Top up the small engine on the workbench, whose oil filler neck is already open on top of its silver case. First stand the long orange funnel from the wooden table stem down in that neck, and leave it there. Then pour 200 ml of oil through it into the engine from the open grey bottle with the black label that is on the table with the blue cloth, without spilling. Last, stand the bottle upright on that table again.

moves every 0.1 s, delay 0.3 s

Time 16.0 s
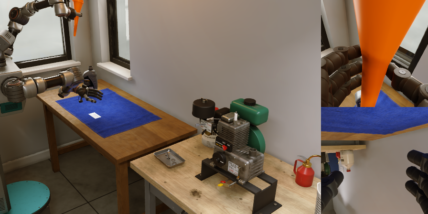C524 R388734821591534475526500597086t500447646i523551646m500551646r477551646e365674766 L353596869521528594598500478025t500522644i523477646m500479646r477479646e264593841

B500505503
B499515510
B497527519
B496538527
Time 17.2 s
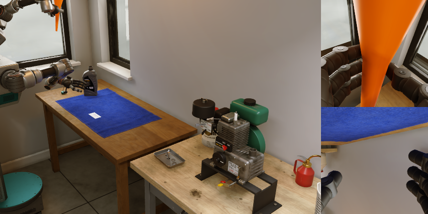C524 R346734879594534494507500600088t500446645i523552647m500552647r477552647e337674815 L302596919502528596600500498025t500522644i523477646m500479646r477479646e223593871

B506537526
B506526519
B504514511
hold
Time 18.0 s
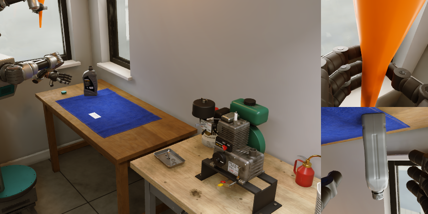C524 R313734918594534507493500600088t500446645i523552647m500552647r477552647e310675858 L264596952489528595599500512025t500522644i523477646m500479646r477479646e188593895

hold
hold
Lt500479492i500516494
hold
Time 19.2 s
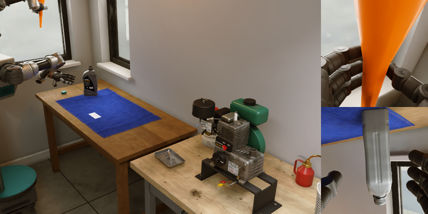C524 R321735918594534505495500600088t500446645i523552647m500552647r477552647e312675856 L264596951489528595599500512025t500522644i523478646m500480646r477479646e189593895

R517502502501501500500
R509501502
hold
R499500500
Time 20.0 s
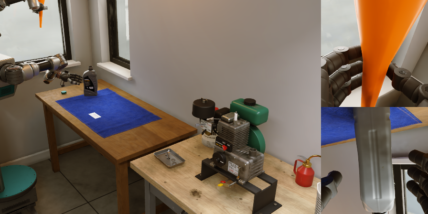C524 R334736920594535503497499600088t500446645i523552647m500552647r477552647e317676853 L264596951489528595599500512025t500522644i523478646m500480646r477479646e189593895

R520502500
R526502501
R529502501500499501500
R528501501
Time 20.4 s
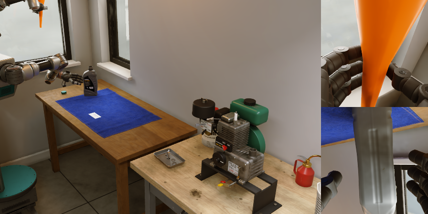C524 R338737920594535503497499600088t500446645i523552647m500552647r477552647e318675853 L264596951489528595599500512025t500522644i523478646m500480646r477479646e189593895

R522501500
R515501500
R508500500
hold
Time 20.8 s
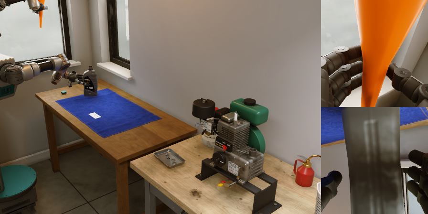C524 R350737921593536503497500600088t500446645i523552647m500552647r477552647e323675849 L264596951489528595599500512025t500522644i523478646m500480646r477479646e189593895

R500500500
Rt500504500i500497500m500497500r500497500
Rt500506500i500495500m500495500r500495500
hold
Ri500495500m500495500r500495500
Ri500495500m500495500r500495500
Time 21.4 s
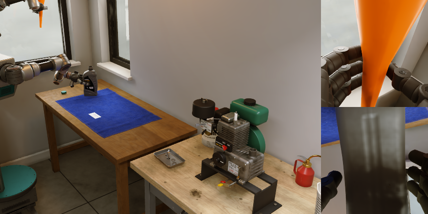C524 R353738921593536504496499600087t500446645i523552647m500552647r477552647e325675848 L264596951489528595599500512025t500522644i523478646m500480646r477479646e189593895

Ri500495500m500495500r500495500
Rt500502500i500495500m500495500r500495500
Rt500503500i500495500m500495500r500495500
Rt500504500i500495500m500495500r500495500
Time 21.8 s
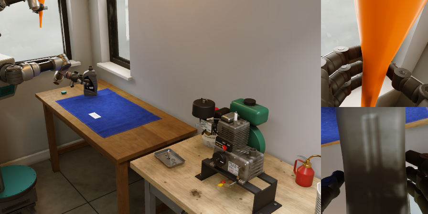C524 R353738921593536504496499600076t500451645i523545647m500545647r477545647e325675848 L264596951489528595599500512025t500522644i523478646m500480646r477479646e189593895

Rt500504500i500495500m500495500r500495500
Rt500504500i500495500m500495500r500495500
Rt500504500i500495500m500495500r500501500
Rt500504500i500499500m500495500
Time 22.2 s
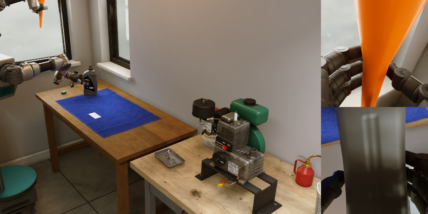C524 R353738921593536504496499600069t500453645i523540647m500540647r477540647e325675848 L264596951489528595599500512025t500522644i523478646m500480646r477479646e189593895

Rt500504500i500501500m500501500
Rt500505500r500501500
Rt500505500
Rt500505500
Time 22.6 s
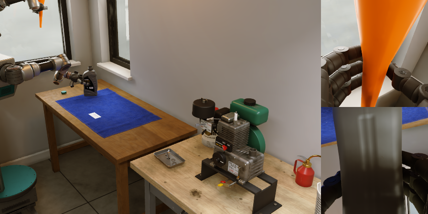C524 R353738921593536504496499600061t500457645i523537647m500536647r477539647e325675848 L264596951489528595599500512025t500522644i523478646m500480646r477479646e189593895

Rt500505500
Rt500505499i500497500m500497500r500497500
Rt500515497i500491499m500491499r500492499
Rt500524493i500486498m500485498r500487498
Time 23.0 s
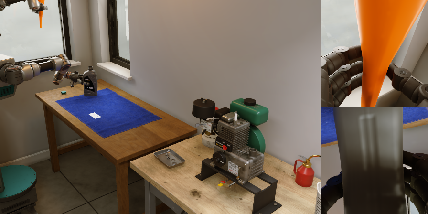C524 R353738921593536504496499600058t500462645i523538647m500538647r477540647e325675848 L264596951489528595599500512025t500522644i523478646m500480646r477479646e189593895

Rt500527492i500485497m500484497r500486498
R499499500t500528492i500483497m500483497r500485498
R498492500t500527492r500485498
R496484500
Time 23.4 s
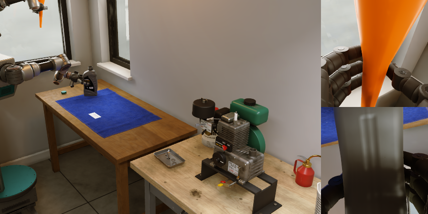C524 R353738921593536504496499600054t500465645i523536647m500537647r477537646e325675848 L264596951489528595599500512025t500522644i523478646m500480646r477479646e189593895

R494472500e500478499
R492464500500500500500
R491461500500499500500
R492462501500498500500
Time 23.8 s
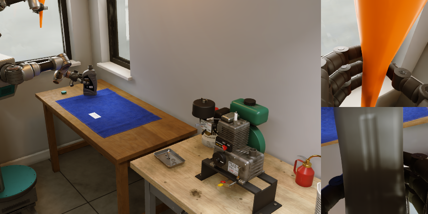C524 R352735921593536504496500600053t500465645i523536646m500536647r477537646e325673848 L265596951489528595599500512025t500522644i523478646m500480646r477479646e189593895

R493460503500496499500
R493457505500493499500e502470492
R494454508500490500500e504467488
R494451510500487500500e506467484
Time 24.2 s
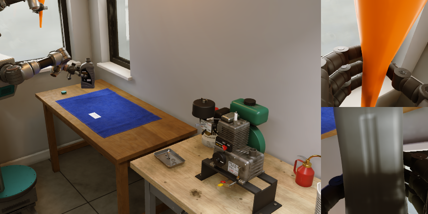C524 R349719921593536506494500600053t500465645i523536646m500536647r477537646e326662846 L264596951489528595599500512025t500522644i523478646m500480646r477479646e189593895

R494450511500485499500e506468482
R495450511501485499500e506470481
R495450511501485499500e506472480
R495450512500484499500e505473479
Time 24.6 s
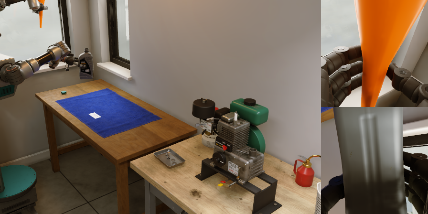C524 R346699925591536520479500598053t500465645i523536646m500536647r477537646e328649841 L264596951489528595599500512025t500522644i523478646m500480646r477479646e189593895

R495450512500485500500e505476479 Li500514495r500513495
R494449511501485500500e505479479
R495450511501485499500e504481479
R495450512500484499500e503483481
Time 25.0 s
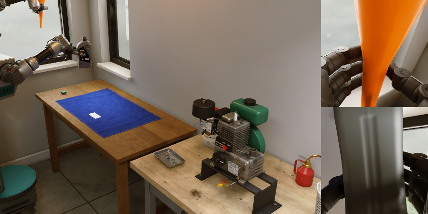C524 R344678931584536541456500590053t500465645i523536646m500536647r477537647e331636832 L265596951489528595599500512025t500522644i523478646m500480646r477479646e189593895

R495449512500484500500e503484482
R495450511501485500500e502486484
R495450511501485500500e500488486
R495450511501484500500e498488489
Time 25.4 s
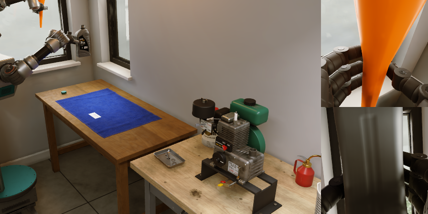C524 R341656937572535560436500577053t500465645i523536646m500536647r477537647e332627823 L265596951489528595599500512025t500522644i523478646m500480646r477480646e189593895

R495450512501484499500e497489492
R495450512501485499500e495490496
R495450512500485500500e492491500
R495450512500484500500e489492503
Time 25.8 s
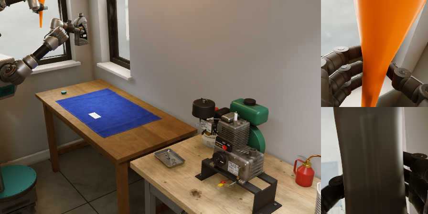C524 R339634943556535575420500560053t500465645i523535646m500536647r477537647e332622817 L264596951489528595599500512025t500522644i523478646m500480646r477480646e189593895

R495450512501484500500e487493508
R496452511501485500500e483495514
R497460509501489499500
R497472507501492499500
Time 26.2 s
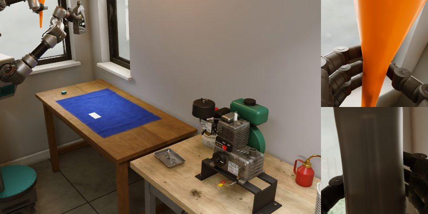C524 R337612949536535586408500539053t500465645i523536646m500536647r477537647e328617817 L265596951489528595599500512025t500522644i523478646m500480646r477480646e189593895

R498485503
R499495500500499500500
hold
hold
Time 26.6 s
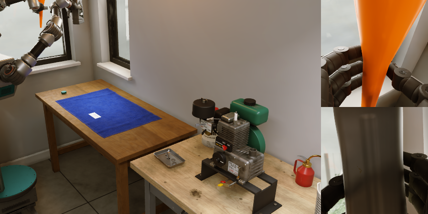C524 R335595953520535592402500521053t500465645i523535646m500536647r477537647e321616824 L264596951489528595599500512025t500522644i523478646m500480646r477480646e189593895

R499498499501500499500
hold
B499499500
B499497499
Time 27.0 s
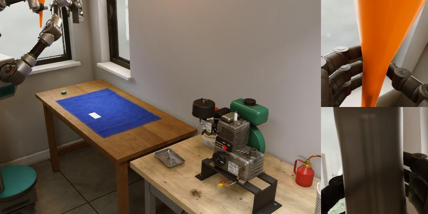C524 R335594954519535592402500520053t500465645i523535646m500536647r477537647e320616825 L265596951489528595599500512025t500522644i523478646m500480646r477480646e189593895

B499494497
B498491496
B497488495
B496485494
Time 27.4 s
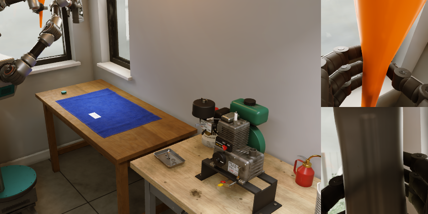C524 R335594953519535592402501520053t500465645i523535646m500536647r477537647e321616824 L265596951489528595599500512025t500522644i523478646m500480646r477480646e189593894

B496482493
B495479492
B495476491
B495472489
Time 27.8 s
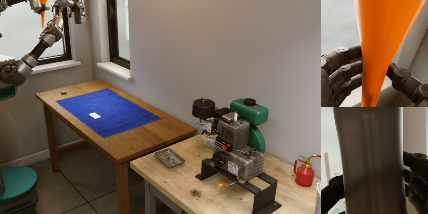C524 R341595947520535592402501521053t500465645i523535646m500536647r477537647e324616818 L270596946490528596599500510025t500522644i523478646m500480646r477480646e194593890

B493469488
B493467487
B494464486
B493461485
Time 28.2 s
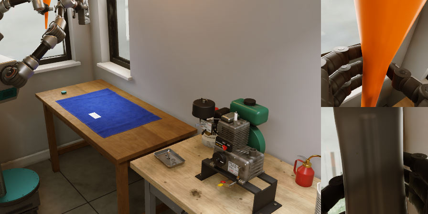C524 R352594935523535591403501524053t500465645i523535646m500536647r477537647e332616807 L281596936493528596600500507025t500522644i523478646m500480646r477480646e204593882

B493458484
B494455483
B493453482
B493450482
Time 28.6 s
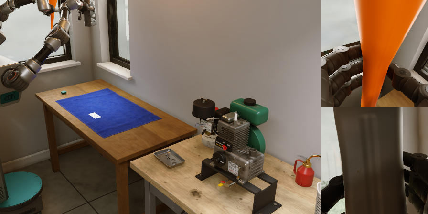C524 R368594916527535590404501528053t500465645i523535646m500536647r477537647e342616788 L298596919497528596600500503025t500522644i523478646m500480646r477480646e218593870

B495447481
B495445480
B495443479
B497440478
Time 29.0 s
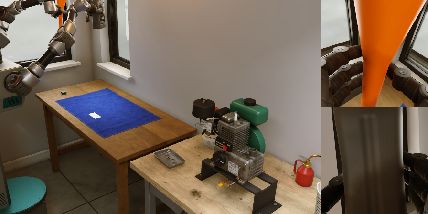C524 R389594891532534588406501534053t500465645i523535646m500536647r477537647e356616765 L319596898502528596600500497025t500522644i523478646m500480646r477480646e236593853

B497438477
B498436477
B500434476
B500433476
